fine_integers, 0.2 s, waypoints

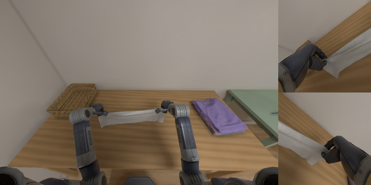R 536 -179 978, 14 1 -99, 99 5 14, 2, tips 16 44 121, 19 60 125, 5 60 125, -12 55 121, -27 57 110. L 511 269 977, 14 0 -99, -99 -5 -14, 1, tips 10 -44 122, 18 -58 126, 3 -61 126, -13 -53 122, -27 -54 110. Base. Head 0 42. Camera 117 0 1542, 74 0 -67, 0 -100 0
53622,-17901,97780,20911,22112,1621,172,1604,4369,12129,1941,6043,12486,473,6037,12469,-1245,5487,12124,-2722,5739,10962,51077,26900,97740,-22049,20893,-1559,102,993,-4360,12162,1798,-5804,12558,327,-6120,12613,-1315,-5332,12175,-2725,-5430,10958,0,0,0,9,7323

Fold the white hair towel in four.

56026,-18109,98274,20987,21802,1811,0,1911,6928,10725,1961,4207,11760,489,5054,12048,-1246,5480,12125,-2715,5736,10964,54133,27048,98216,-21821,20886,-1731,0,1985,-7201,10611,1938,-3734,11664,460,-4892,12074,-1272,-5258,12114,-2718,-5425,10958,3,20,0,9,7347
